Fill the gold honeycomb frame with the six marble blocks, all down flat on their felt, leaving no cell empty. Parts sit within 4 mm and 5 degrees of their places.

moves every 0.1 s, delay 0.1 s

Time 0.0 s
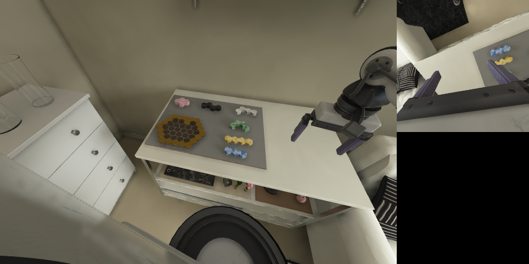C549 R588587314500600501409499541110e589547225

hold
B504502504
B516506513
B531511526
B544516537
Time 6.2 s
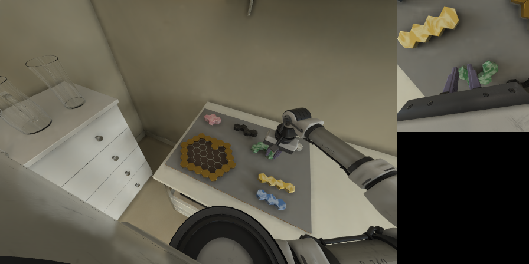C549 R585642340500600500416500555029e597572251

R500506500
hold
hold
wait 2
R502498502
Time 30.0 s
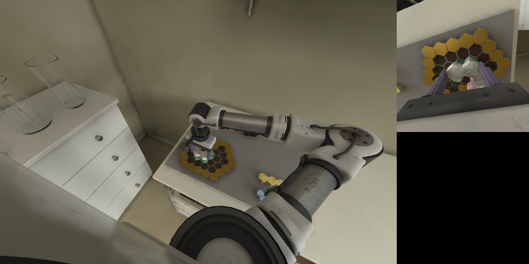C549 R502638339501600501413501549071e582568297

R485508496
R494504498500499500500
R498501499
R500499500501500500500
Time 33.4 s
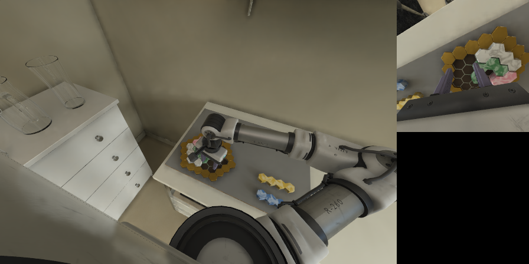C549 R516639327499600502425499566049e592568279

R551500473499524500500
R551500473499524499500
R550500472499524499500
R550500473499524500500e496499431
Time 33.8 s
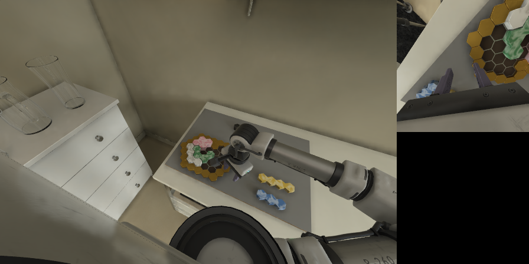C549 R537639316500600501452499588049e597566249

R550500473500524500500e490501436
R550502474500523499500e487499442
R547503475499521499500e486499451
R540506478499516500500
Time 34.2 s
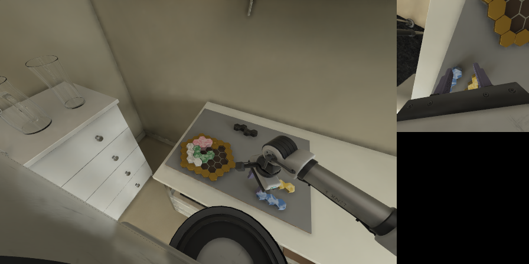C549 R558639304500600501484499599049e593566222

R532508483500510500500
R520510489
R510509495
R503506498
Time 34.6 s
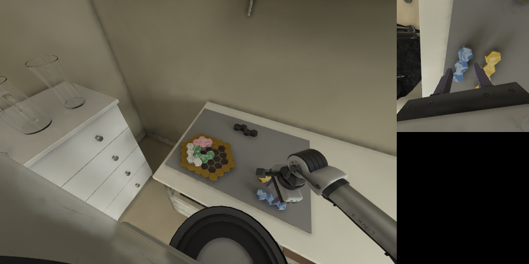C549 R571642296500600500501500600049e588567209

hold
R500500500500501500500
hold
hold
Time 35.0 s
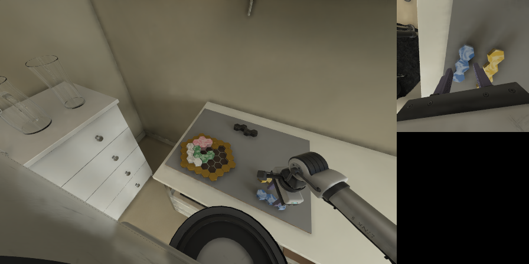C549 R572644296500600500501500600049e588567209

hold
R501506499
R502511498500501500500
R502514499
R501513500500501500500
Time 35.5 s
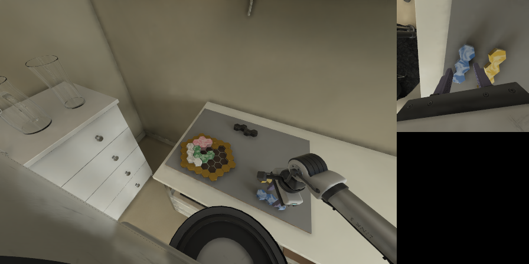C549 R572646295500600500502500600049e588569208

R500511500
R500508500500500500460
R500504500500500500460
R500502500500500500460
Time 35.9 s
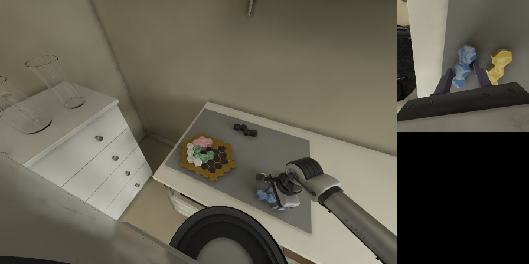C549 R573650295500600500503500600049e589571209

hold
R500500500500500500460
R500500500
hold
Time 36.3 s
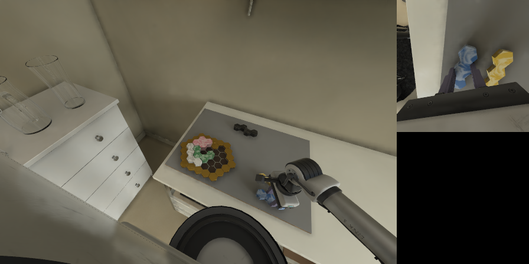C549 R573651295500600500503500600035e589571209

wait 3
R500494500
R499485501
R493473505500499500500
R485467512500496500500
R472472522500485500500
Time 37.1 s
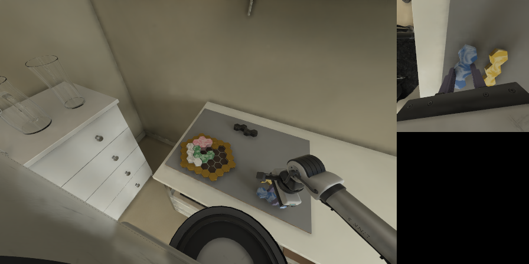C549 R572645296500600500502500600034e589568209

R461483530500474500500
R455492534500468500500
R454497535500466500500e514506564
R454499535501466500500e510506564
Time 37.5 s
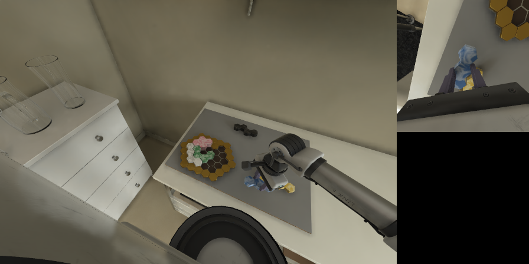C549 R557637307500600500472500596034e594564226

R454500535501466501500e503505568
R455501534500466501500e499504567
R456502533500467500500
R462505529501473500500
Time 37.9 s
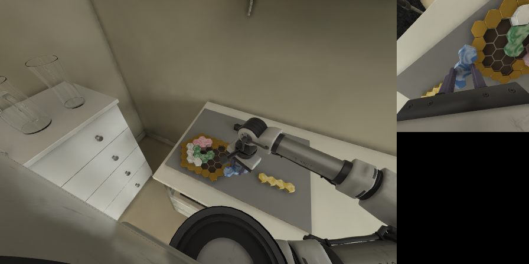C549 R538637322500600500429500571034e597566254

R468508524501480501500
R479510515500489501500
R489510508
R497506503
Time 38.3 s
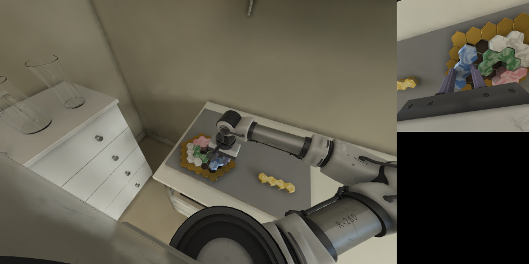C549 R525640332499600500411499546034e593569274

R499502500501500500500
hold
hold
R501499500
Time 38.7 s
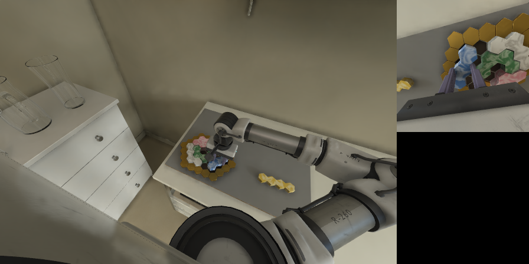C549 R524642333499600501411499546034e593570275

hold
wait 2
R501507501
R502515501499500500500
R501516501
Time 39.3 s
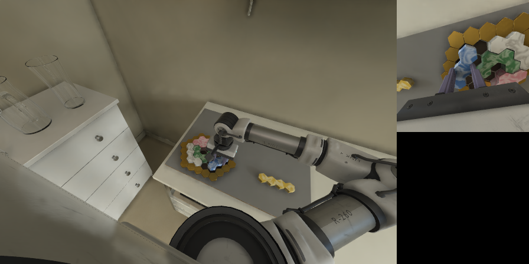C549 R524643333500600501411499546034e593570275

R500512500
R500507500
R500504500
hold
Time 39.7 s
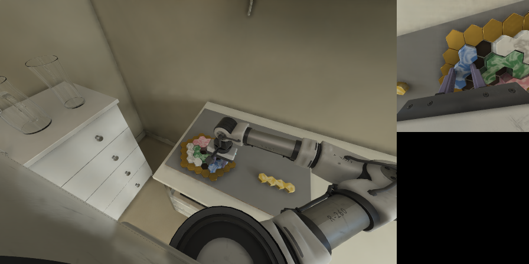C549 R525648333499600500411500546035e593573276

hold
R500500500
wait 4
R500500499
hold
hold
hold
R500501500500500500510
R500501500500500500507
hold
hold
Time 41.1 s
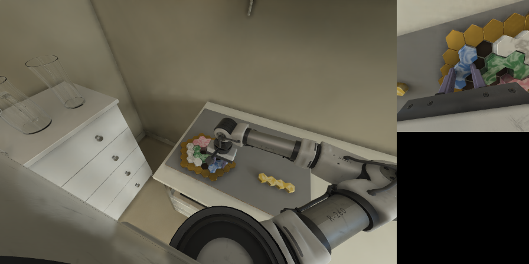C549 R525649333499600500411500546034e593573276

hold
hold
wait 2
R500489500
R502478499500501500507
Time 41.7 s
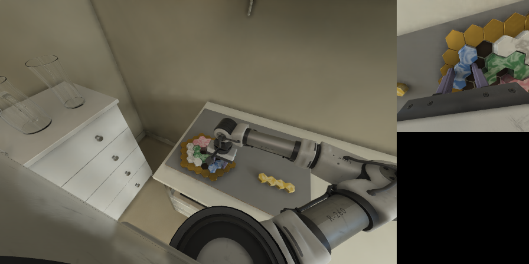C549 R525649333499600500411500546041e593573276

R513475496500506499500
R526481492500512500500
R539488488500522500500e510495457
R547493485500530500500
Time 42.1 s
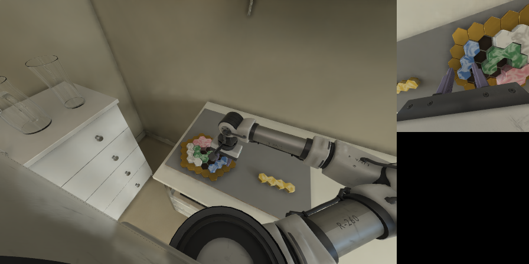C549 R530640332500600500415500553041e595568270

R550498484500534500500
R551500484500535500500
R550502484499535499500
R548503484499533499500
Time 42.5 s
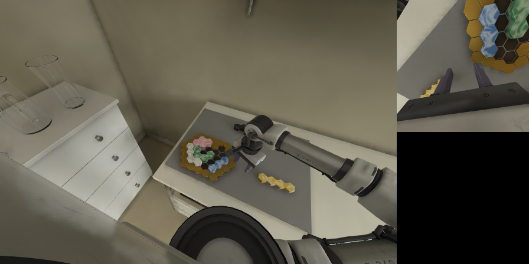C549 R550639325499600501448499585048e597567249

R542506486500527500500
R534508489500520500500
R522509493500511500500
R511509497500504499500
